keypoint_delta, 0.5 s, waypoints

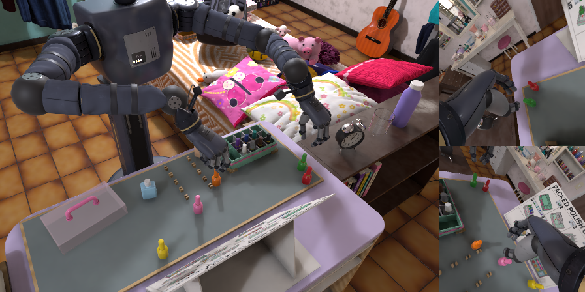R -1 670 642, -1 100 0, 92 0 -38, 24, tips 15 27 125, 23 66 125, 6 66 126, -10 40 66, -21 39 59. L 302 685 773, 0 100 1, -73 0 68, 24, tips 15 -27 124, 24 -66 125, 6 -66 125, -10 -40 66, -21 -39 59. Base. Camera 831, 2 68 73, 100 -3 0

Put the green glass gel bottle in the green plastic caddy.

R500500499495500503504500499t500500500i500500500m500500500r500500500l500500500 L500533501503500496497500503t500500500i500501500m500500500r500500500l500500500 B500500500
